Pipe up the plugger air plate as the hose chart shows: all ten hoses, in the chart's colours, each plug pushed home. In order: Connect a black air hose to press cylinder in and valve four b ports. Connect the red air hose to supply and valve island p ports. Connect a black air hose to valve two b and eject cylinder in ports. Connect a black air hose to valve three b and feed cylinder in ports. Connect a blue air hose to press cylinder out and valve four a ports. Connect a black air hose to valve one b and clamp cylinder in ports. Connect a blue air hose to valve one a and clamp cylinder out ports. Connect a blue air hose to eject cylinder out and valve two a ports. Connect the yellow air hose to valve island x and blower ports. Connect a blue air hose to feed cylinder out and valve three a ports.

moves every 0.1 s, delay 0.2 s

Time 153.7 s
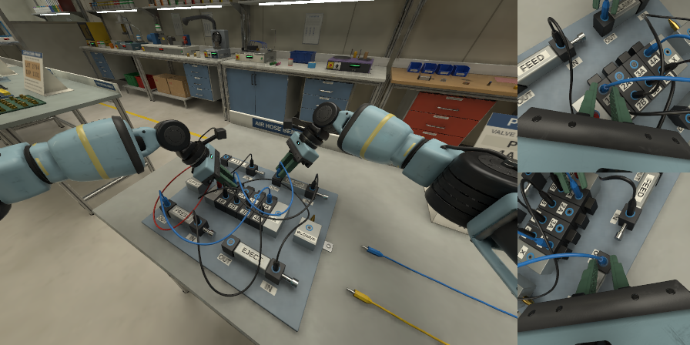C541 R519594363444582489481500598023e587548302 L482594350557582511519500402023e397542289 E499541

R513479502500500499500 L487479498500500501500
R516472503500500497500 L485472498500500503500
R518465502501500494500 L485465498500501506500e497478496
R518461500501501491500 L487461499499502509500e505471500
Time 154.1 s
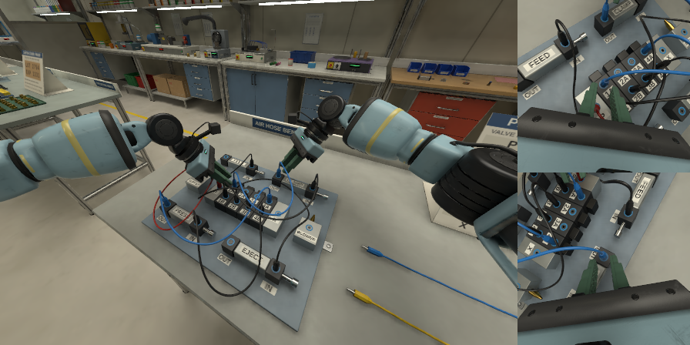C541 R523588364444582489481500598023e589545302 L478589349556582511519500402023e394540287 E499541

R517457499501502488500 L489457500499502512500
R517458499501502486500 L490458502499502514500
R519463498501502485500 L488464503498502516500
R522472498501502484500 L487472504498502516500e523472504
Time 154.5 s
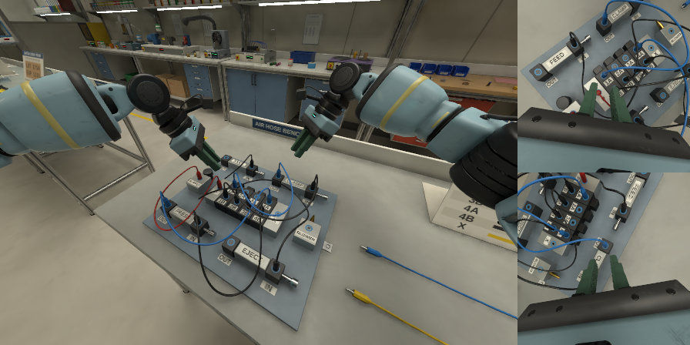C541 R530572365455589491483501599023e589534301 L472573349546589509517501402023e396529287 E499541

R526484498501502483500e496477494 L485484504499503517500
R530494497502502483500 L482494505499503517500
R533498497502502482500 L481499506499503518500
R534502497501503482500 L481502507499502518500
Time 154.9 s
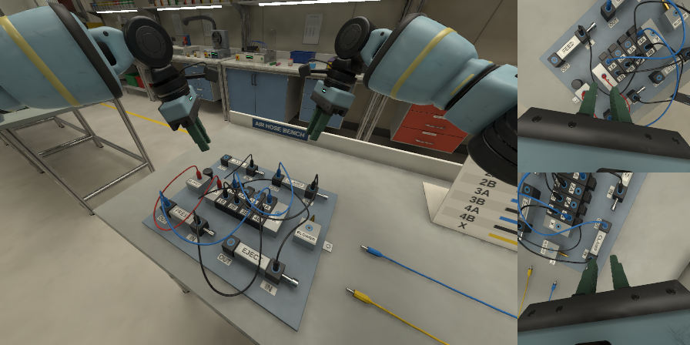C541 R540559364477597494487503599023e586522300 L466560350523597505513502401023e405517288 E499541

R533503497501503482500 L481503507499502518500
R534503497502503482500 L480503506498503518500
R534502497502502482500 L480502506498503518500e520491503
R534501496501502482500 L481501507499502518500e520492503
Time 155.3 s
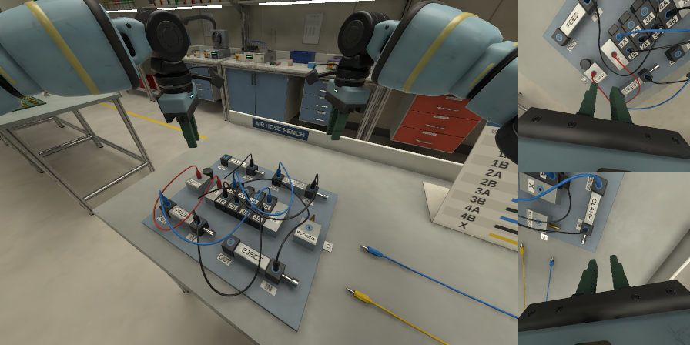C541 R555559362503600497491503600023e589518297 L458559353497600503509503400023e413514290 E499541

R534501496501503482500 L481501507499502518500
R533501497502503483500e506493495 L481501506499502518500
R531500497502502484500 L482500506499503517500
R525499497501502486500 L486500505499502513500
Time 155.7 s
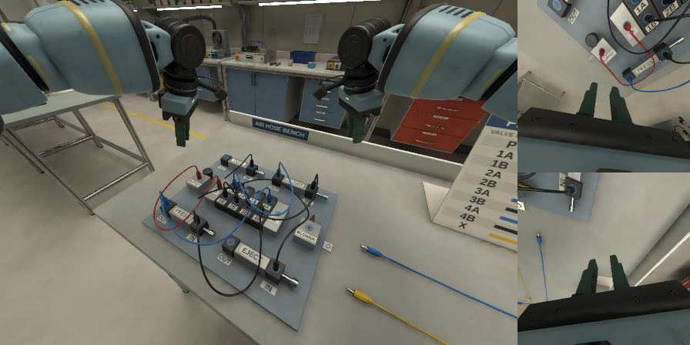C541 R570560361530595500496502600023e593516296 L449560356470596500504501400023e421512292 E499541

R517499498500501490500 L490500503499501509500
R509501499500501495500 L494500502500501506500
R504500499 L497501501
R501500499500500499500
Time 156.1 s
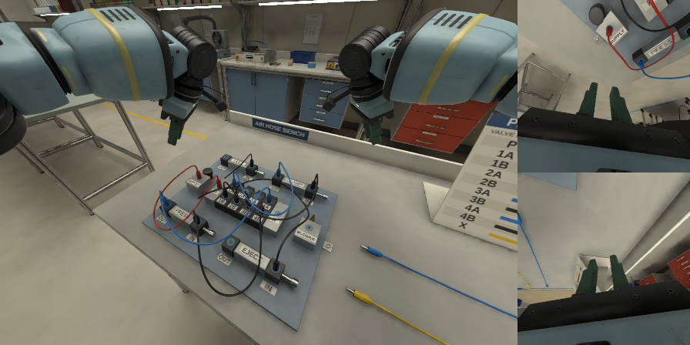C541 R581559360549587500499500600023e594514294 L443560357452588499501500400023e426512293 E499541

L500500500
hold
B499498498
B495495493
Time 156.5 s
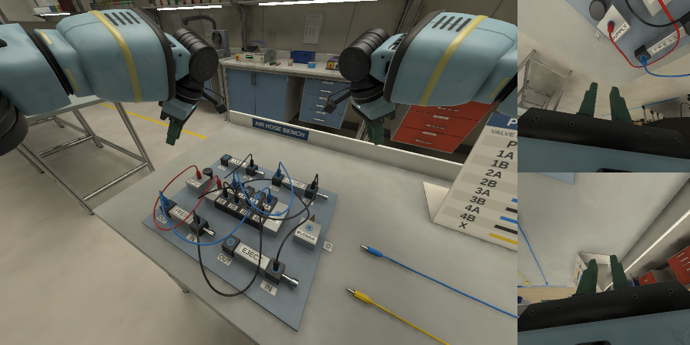C541 R582559360550586500499500600023e595514294 L442560358450587500501500400023e426512293 E499541

B490490486
B484485479
B479481473
B475477467
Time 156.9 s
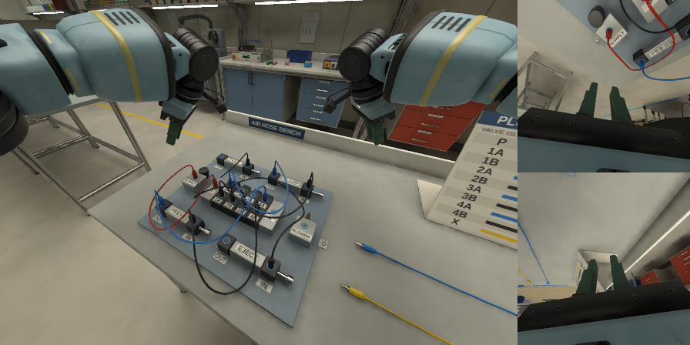C541 R582559360551586500499500600023e595514294 L442560358450587500501500400023e427512293 E499541

B471473462
B468470457
B465468454
B463466452
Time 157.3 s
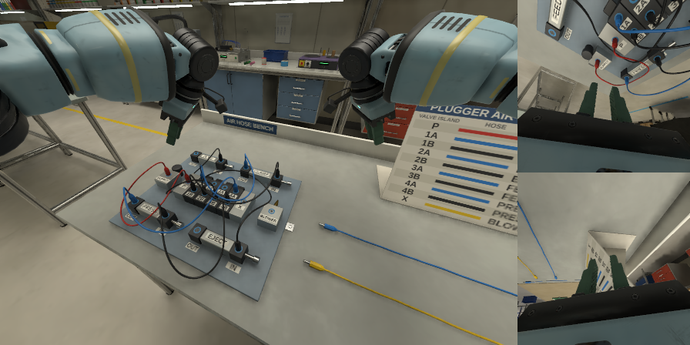C541 R582559360551586500499500600023e595514294 L442560358450587500501500400023e427512293 E499541

B463466451
B462466450
B463466450
B464467452
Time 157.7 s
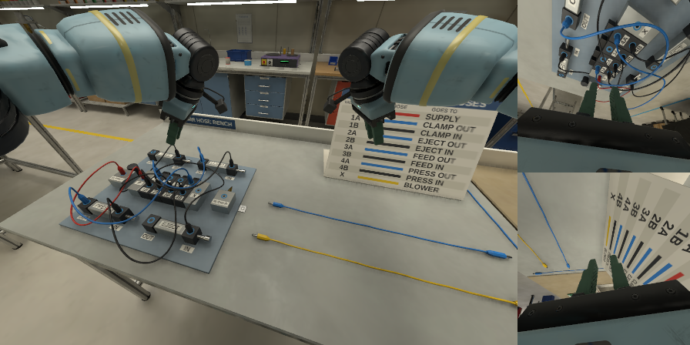C541 R582559360550586500499500600023e595514294 L442560358450587500501500400023e426512293 E499541

B466469455
B469472460
B473475464
B477479469
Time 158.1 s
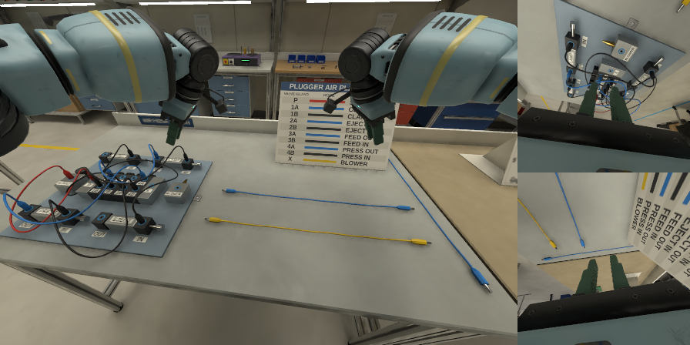C541 R582559360550587501499500600023e595514294 L442560358450587500501500400023e426512293 E499541

B482483475
B487487482
B492492489
hold
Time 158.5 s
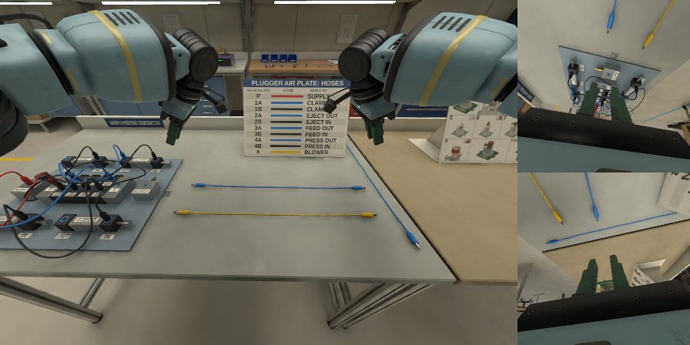C541 R582559360550587501499500600023e595514294 L442560358450586500501500400023e426512294 E499541

hold
R498501501 L499502501500500500500
R498507501500500498500 L501507501500500502500
R498516501500500495500 L503515501500500506500
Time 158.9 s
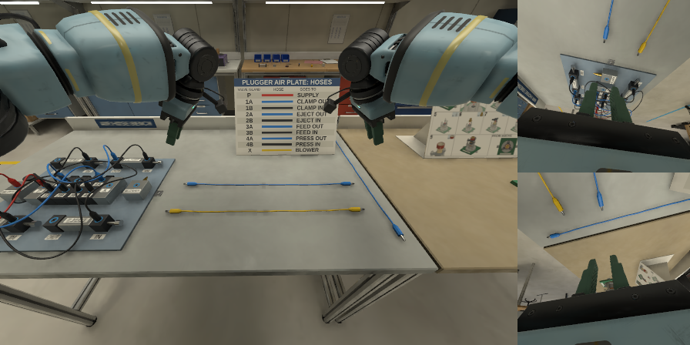C541 R582559360550586501499500600023e595514294 L442560358450587500501500400023e426512293 E499541

R494528503500500490500 L504528503500500510500
R490537505500500487500 L504538505500500513500
R489544506500500485500 L505544506500499515500
R489545506500500484500e468525515 L506545506500499516500e535532510
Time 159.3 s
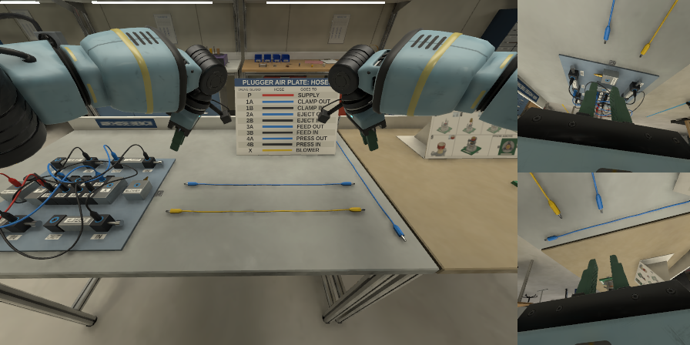C541 R580566361557582501499500600023e592517297 L443567358443582500501500400023e429516296 E499541

R489544505500500484500e465526514 L507544505500500516500e536534508
R489539505500499486500 L506540505500500514500e535537504
R491530503500499489500 L504531504500500510500
R494520502500500493500 L503520502500500507500
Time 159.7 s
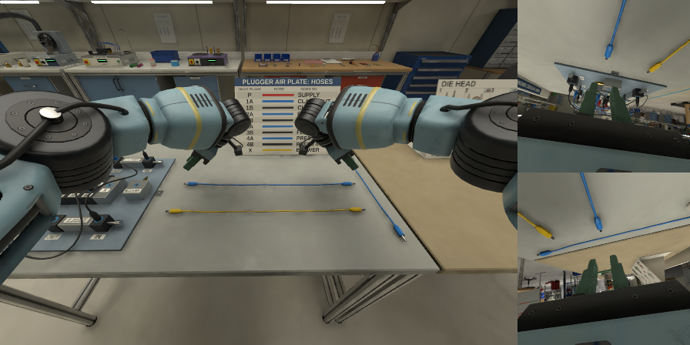C541 R575585363575566501499500600023e579528303 L445586361425567499502500400023e443529300 E499541

R498509501500500497500 L501509500
hold
hold
R500500500
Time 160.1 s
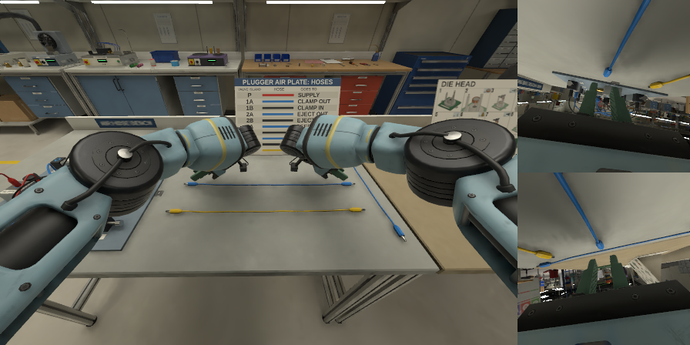C541 R573595364582557501499500600023e570537304 L447596361418558498502499400023e452540300 E499541

hold
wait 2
R501500499
hold
hold
